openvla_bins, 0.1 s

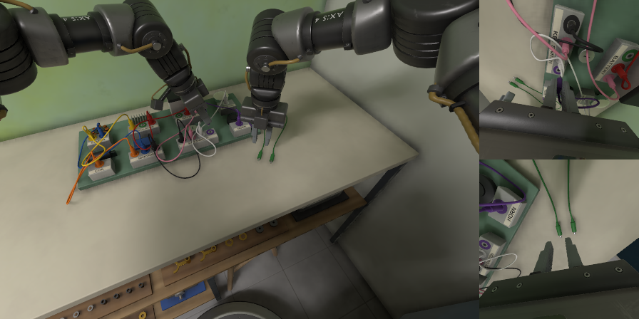R 61 -57 640, 0 64 77, 96 21 -17, 25. L -100 -124 668, 31 50 81, -41 -70 58, 11. Base. Camera 535, 0 -64 -77

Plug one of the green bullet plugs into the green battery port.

128 130 130 128 128 128 57 129 130 129 128 128 128 0 128 128 128
